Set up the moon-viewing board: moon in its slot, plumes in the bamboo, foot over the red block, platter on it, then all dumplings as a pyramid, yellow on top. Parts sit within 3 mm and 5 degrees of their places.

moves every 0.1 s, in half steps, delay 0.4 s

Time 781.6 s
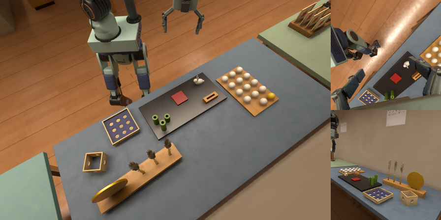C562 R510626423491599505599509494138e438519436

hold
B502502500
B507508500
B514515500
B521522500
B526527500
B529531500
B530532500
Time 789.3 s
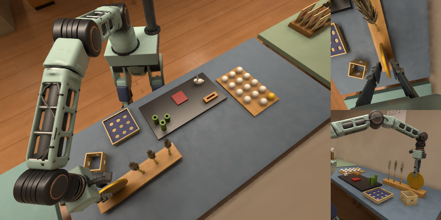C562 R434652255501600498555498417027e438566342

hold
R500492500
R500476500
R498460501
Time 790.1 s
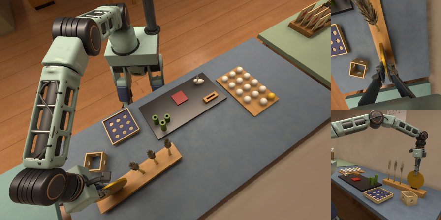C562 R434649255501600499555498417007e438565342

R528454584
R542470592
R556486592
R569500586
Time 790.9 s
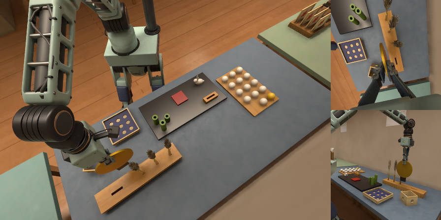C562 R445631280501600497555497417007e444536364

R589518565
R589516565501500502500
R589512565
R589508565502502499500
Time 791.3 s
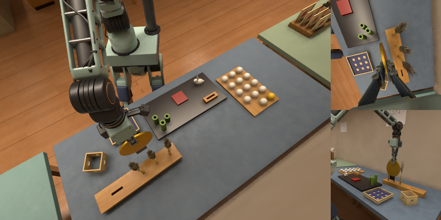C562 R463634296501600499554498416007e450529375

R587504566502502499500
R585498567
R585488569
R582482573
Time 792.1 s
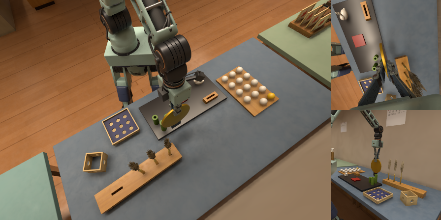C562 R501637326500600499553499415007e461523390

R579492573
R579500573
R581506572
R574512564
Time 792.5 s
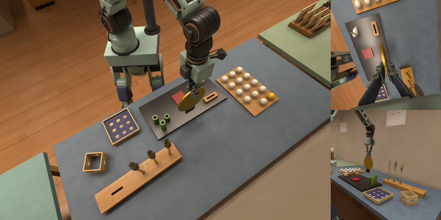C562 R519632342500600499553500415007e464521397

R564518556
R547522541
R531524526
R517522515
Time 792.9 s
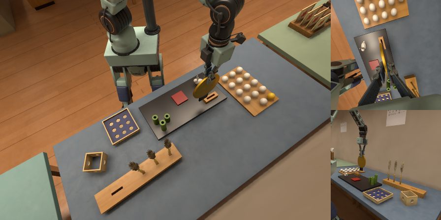C562 R537632358499600500553500415007e470522401

R507518507
R501512502
R499506498
R499502498
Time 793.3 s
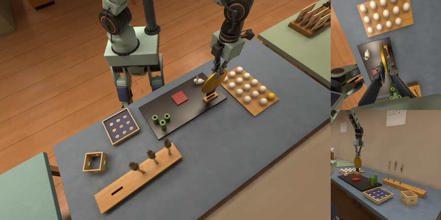C562 R546638366500600500553500415007e477525401

hold
R500500500
hold
hold
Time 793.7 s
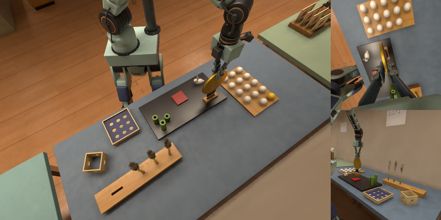C562 R546640367500600500553500415007e478526401

R502502499
R505506497
R505508497
R502508496
R502508496502502499500
R502508499
R502512499
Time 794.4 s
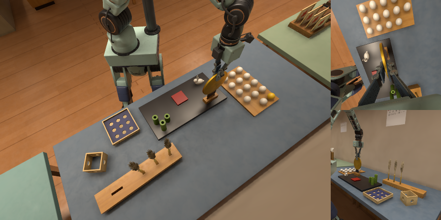C562 R547641366500600500553500415007e479527401

R500512500
R500510500
R500512500
hold
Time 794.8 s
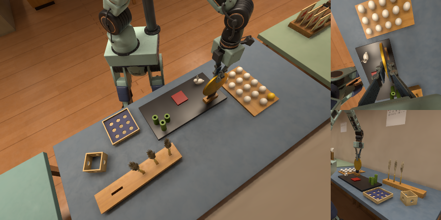C562 R547643366500600501552500414007e480528400

hold
R499502503
R499492503
R500486500
R500484500
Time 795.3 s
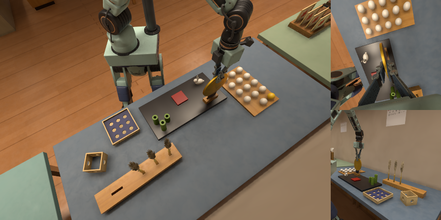C562 R547643365501600501552500415007e480528399

R500490500
hold
hold
hold
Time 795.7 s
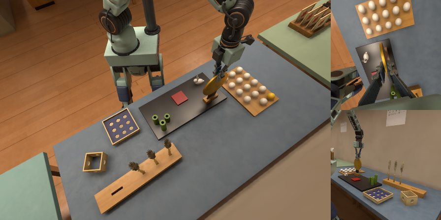C562 R547642366500600501552500415007e480527400

hold
R500502500
R500506500
R500508500
R500508500
R500508500
R500508500
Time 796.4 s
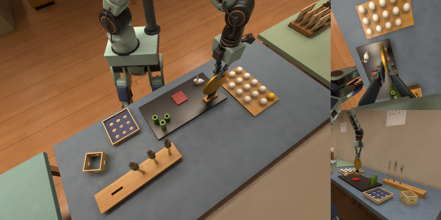C562 R547641366500600501552500415007e479527400

R500510500
R500512500
R500514500
R500514500499498503500
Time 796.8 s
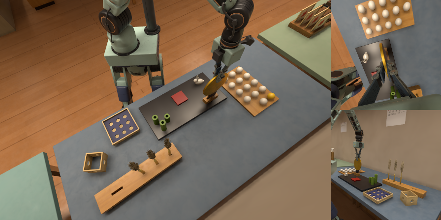C562 R548643366500600501552500415007e480528400

hold
hold
hold
R498504501
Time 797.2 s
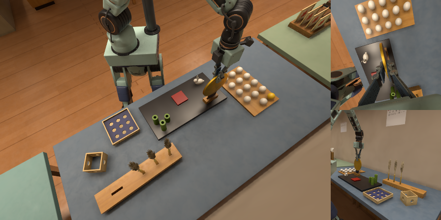C562 R547643366501600501552500415007e480528399

R498496501
R498490501
R500484500
hold
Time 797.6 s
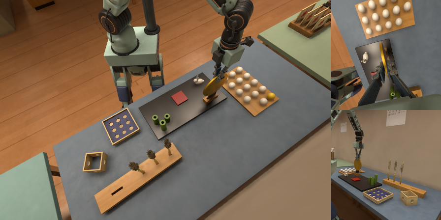C562 R548643366500600501553500415007e481528399

R502496499
R500498500
hold
hold
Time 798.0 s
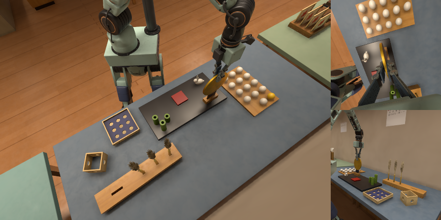C562 R547641366499600500553501415007e480528400

hold
R500502500
R498506501
R498508501
R497508499
R497510499
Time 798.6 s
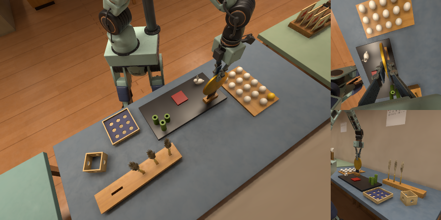C562 R547641366499600500553501415007e480527400

R500512500
R500510500
R500506500
hold
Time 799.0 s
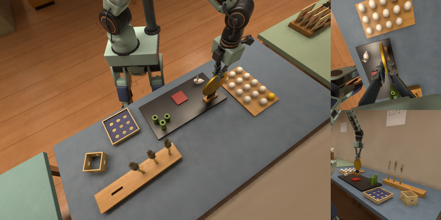C562 R547642366499600500553501415007e480528400

hold
R500510500
R500520500
R500520500
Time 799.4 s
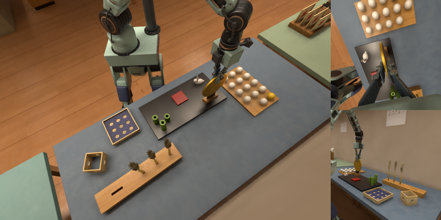C562 R547645366499600500553501415007e481528399

R500514500
R500508500
R500504500500500500518
hold
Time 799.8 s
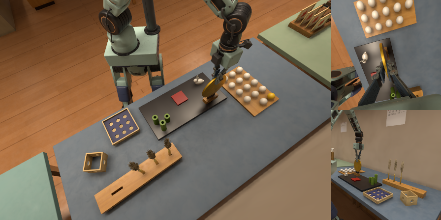C562 R547647366499600500553501415007e482529399

hold
hold
R500498500
R500482500
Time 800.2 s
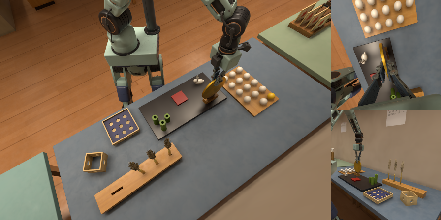C562 R547649366499600500553501415008e483530398

R500464500
R496448498
R487442491500500500508
R462450474498496501500
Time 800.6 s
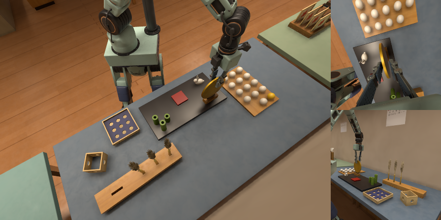C562 R547649366499600501553501415026e483529398

R440462458498488504500
R425474448497478507500
R423482447495470508500
R428488451494466509500
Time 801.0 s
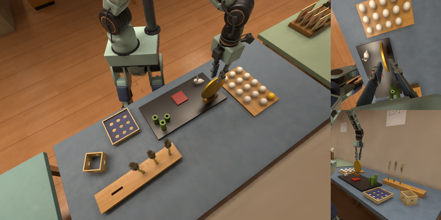C562 R546639365500600500553500415028e478526401

R436494455492464510500
R440496458491464508500
R440498458491466508500
R443498458490466506500
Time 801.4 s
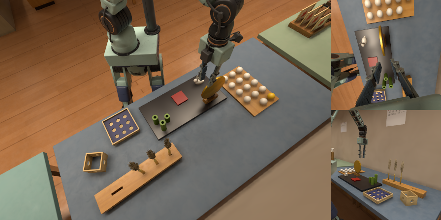C562 R531632354496600497565500424034e469522401

R444500460490464506500
R441500459489464505500
R441502459489464505500
R443502458489466505500
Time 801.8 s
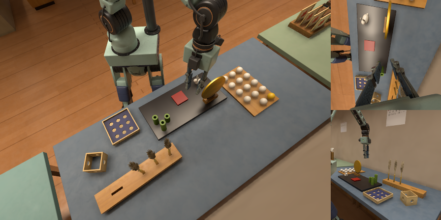C562 R517631345492599489583500444034e463520402

R444502457489466502500
R443502458489466502500
R441500459488464500500
R442500461488464500500
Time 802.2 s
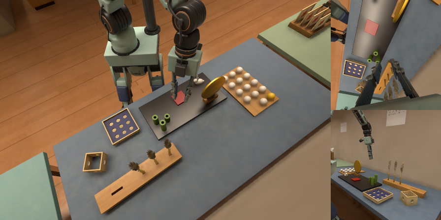C562 R504631336493598479595500469034e456517404

R441500459488464500500
R444500460488464500500
R444498460489464498500
R444498460489464498500
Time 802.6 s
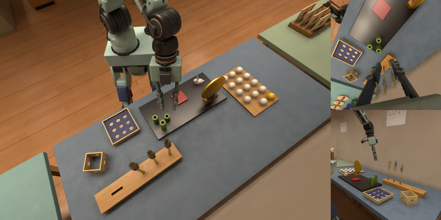C562 R491631326499595470600500496034e450516407

R442498461489464498500
R445498462490464495500
R443498463490464495500e470504479
R438496459490466495500e465506470
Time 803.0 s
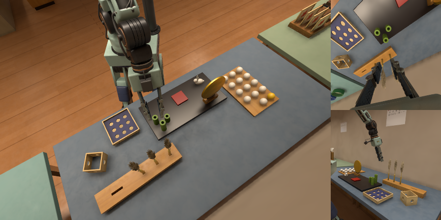C562 R478631317509592462597499523034e444515409

R428494454490466495500
R422496448491472494500
R415496445492478495500
R424496451
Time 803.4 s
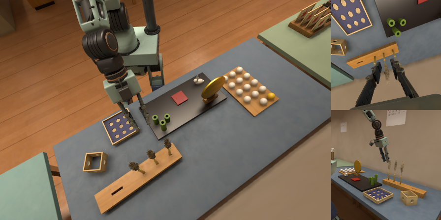C562 R466631309523589460588499548034e439515406

R441498464498496501500
R464500478
R482500490
hold
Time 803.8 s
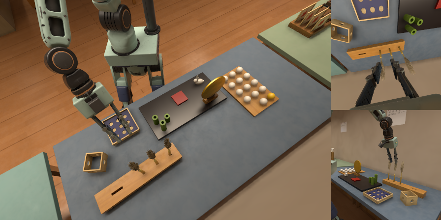C562 R448630298535585460576499565034e430518396

hold
hold
B499501500
B497504500
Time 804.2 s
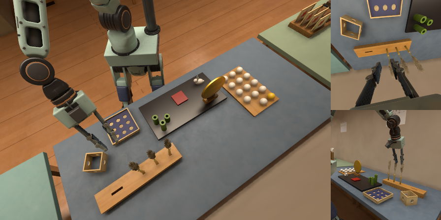C562 R439630292535585461575500567034e427520391

B493510500
B490516500
B486522500
B483527500
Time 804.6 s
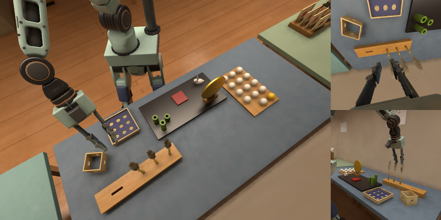C562 R439630292535585460575500566034e427520391

B481531500
B480533500
B479534500
R499500498 B478534499
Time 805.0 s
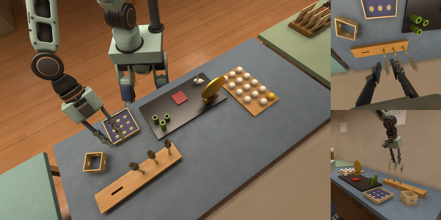C562 R446630296535585460575500566034e433520395

B479534499
B480532500
B482529500
B484525500
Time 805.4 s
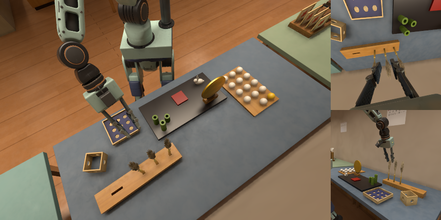C562 R461630304535585460575500566034e448520404

B487521500
B490516500
B494509500
hold
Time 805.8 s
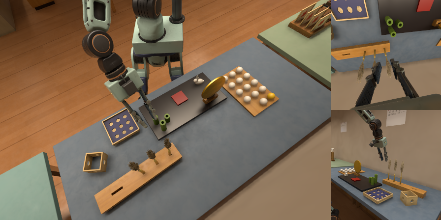C562 R475630313535585460575500566034e462520412

hold
hold
hold
hold
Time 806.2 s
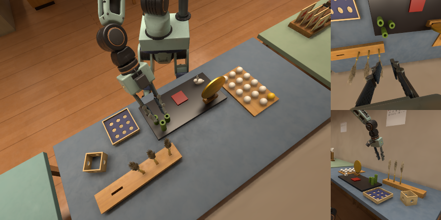C562 R483629317535585460575500566034e470520416

hold
R500498500e502504503
Re503510508
Re505516511
Re506520513
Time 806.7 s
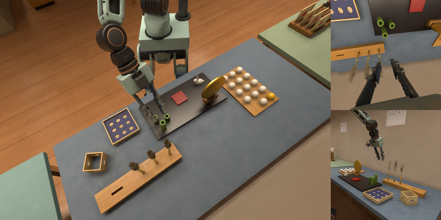C562 R482630317535585460575500566034e470520416

Re507524515
Re508528516
Re508532516
Re506534517
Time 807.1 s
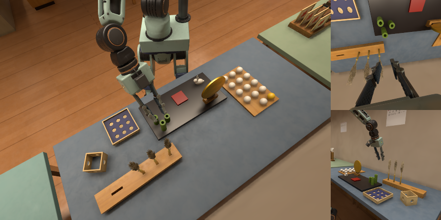C562 R482629317535585460575500566034e470522418

Re506536517
Re505536516
Re505536516
Re506534513
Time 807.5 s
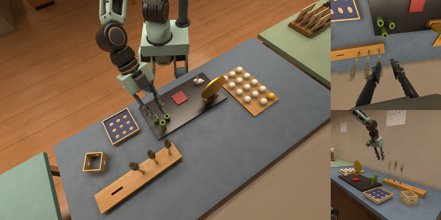C562 R482629317535585460575500566034e472528421

Re504530510
R499502498e503526508
Re502522506
Re502518506
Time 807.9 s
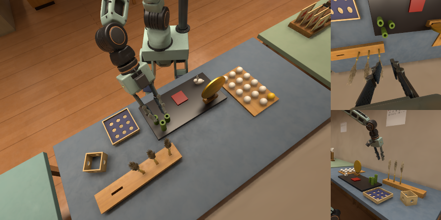C562 R482629317535585460575500566034e473536425

hold
hold
hold
hold
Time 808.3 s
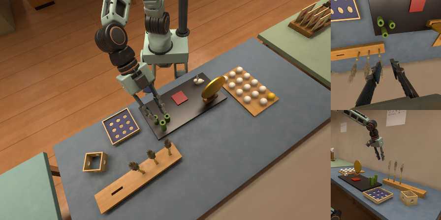C562 R482629317535585460575500566034e474542427

hold
R491508489
R480518477
R461530458
R446536445
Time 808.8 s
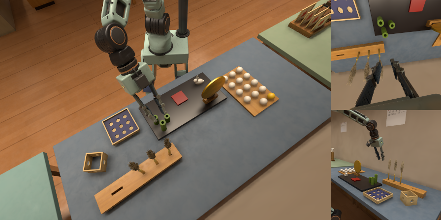C562 R482629317535585460575500566034e474543427

R436542437
R436544437
R437544438
R439546437
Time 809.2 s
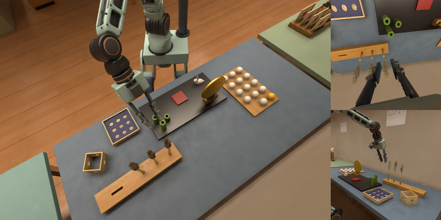C562 R476634311535585461575500566034e471545421

R445548436
R455546436
R475538442
R492532450
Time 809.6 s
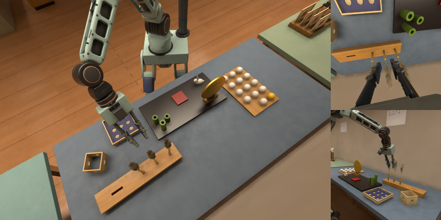C562 R462644297535585461575500567034e463554405

R505526466
R508520479
R509514487
R506512494
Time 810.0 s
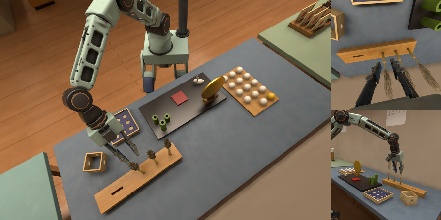C562 R454653283535585461575500567034e456566391

R503506498
R502502499
hold
hold
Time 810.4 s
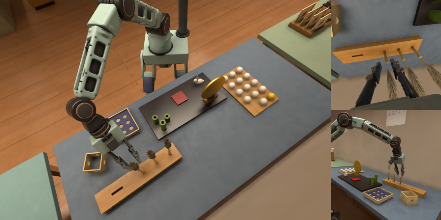C562 R455657279535585461575500566034e456570387

hold
R509516492
R515532483498500501500
R519542478
R517540482
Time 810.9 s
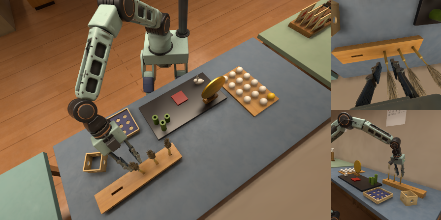C562 R456658279535585460575500566034e456571386

R512532485
R508522490
R506510494
R502504496
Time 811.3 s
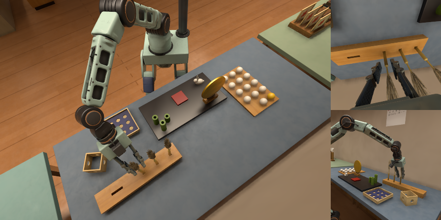C562 R459665275534585460575501566034e456574383

hold
hold
R501500502500500500475
hold
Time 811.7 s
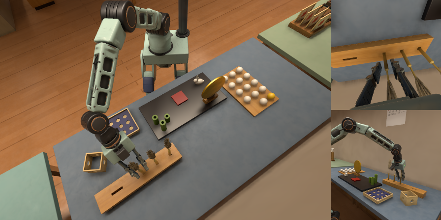C562 R461669273534585460575501566034e456577381

R500500500
hold
hold
hold
R500498500
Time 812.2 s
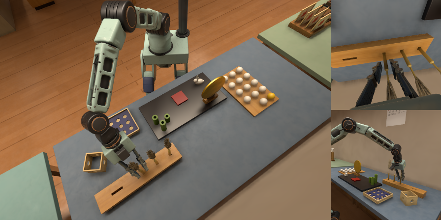C562 R461669273534585460575501566025e456577381

R500484500
R500468500
R500456500
R500452504
R499442520500498500500
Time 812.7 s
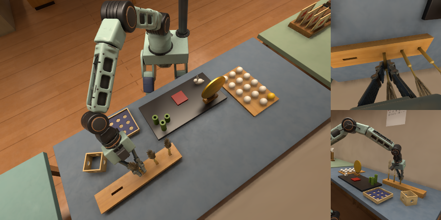C562 R461669273534585460575501566011e456577381

R497434540500494500500
R503436564500486500500
R514444581502478499500
R528448589502474499500e512452559
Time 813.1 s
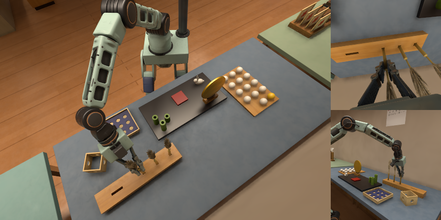C562 R461660274534585460575501566011e458574383

R539454587502472499500
R549458587502470499500
R550462586502472499500
R553468587502474499500
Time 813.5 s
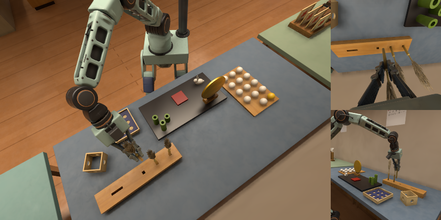C562 R462647287538585463568501573011e458563394

R552478585502476499500
R544490576503482498500
R535500563503490498500
R525512543502494499500
